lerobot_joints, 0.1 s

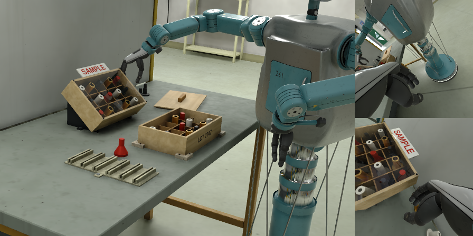R joints 60 92 -65 98 61 -50 51, 455 -581 134, 0 1 -100, 85 -52 0, 30, tips 15 25 124, 24 69 125, 6 69 125. L joints 98 56 -106 84 127 -81 -101, 439 303 111, 0 5 -100, 53 85 4, 24, tips 15 -27 124, 24 -66 125, 6 -66 125. Torso joints 309. Base. Camera 1419 1230 628, -53 -79 -30, -84 53 8
{"right_j1.pos": 59.7, "right_j2.pos": 92.0, "right_j3.pos": -65.0, "right_j4.pos": 98.0, "right_j5.pos": 61.2, "right_j6.pos": -50.3, "right_j7.pos": 50.9, "right_grip.pos": 31, "right_thumb_x.pos": 15.1, "right_thumb_y.pos": 24.6, "right_thumb_z.pos": 124.5, "right_index_x.pos": 23.6, "right_index_y.pos": 69.3, "right_index_z.pos": 125.2, "right_middle_x.pos": 6.0, "right_middle_y.pos": 68.9, "right_middle_z.pos": 125.1, "left_j1.pos": 97.9, "left_j2.pos": 56.0, "left_j3.pos": -106.1, "left_j4.pos": 84.4, "left_j5.pos": 127.0, "left_j6.pos": -80.7, "left_j7.pos": -101.2, "left_grip.pos": 25, "left_thumb_x.pos": 15.0, "left_thumb_y.pos": -27.3, "left_thumb_z.pos": 124.1, "left_index_x.pos": 23.9, "left_index_y.pos": -66.0, "left_index_z.pos": 125.4, "left_middle_x.pos": 6.1, "left_middle_y.pos": -66.4, "left_middle_z.pos": 125.0, "t1.pos": 309.4, "forward.pos": 0.0, "left.pos": 0.0, "turn_left.pos": 0.0}

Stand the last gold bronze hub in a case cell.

{"right_j1.pos": 59.2, "right_j2.pos": 86.7, "right_j3.pos": -64.4, "right_j4.pos": 84.6, "right_j5.pos": 62.4, "right_j6.pos": -48.6, "right_j7.pos": 46.6, "right_grip.pos": 31, "right_thumb_x.pos": 15.0, "right_thumb_y.pos": 24.4, "right_thumb_z.pos": 124.5, "right_index_x.pos": 23.6, "right_index_y.pos": 68.8, "right_index_z.pos": 125.1, "right_middle_x.pos": 5.9, "right_middle_y.pos": 69.0, "right_middle_z.pos": 125.1, "left_j1.pos": 97.9, "left_j2.pos": 56.0, "left_j3.pos": -106.1, "left_j4.pos": 84.3, "left_j5.pos": 127.0, "left_j6.pos": -80.7, "left_j7.pos": -101.2, "left_grip.pos": 25, "left_thumb_x.pos": 15.2, "left_thumb_y.pos": -27.9, "left_thumb_z.pos": 124.2, "left_index_x.pos": 23.9, "left_index_y.pos": -65.5, "left_index_z.pos": 125.3, "left_middle_x.pos": 5.9, "left_middle_y.pos": -66.6, "left_middle_z.pos": 125.0, "t1.pos": 309.4, "forward.pos": 0.0, "left.pos": 0.0, "turn_left.pos": 0.0}
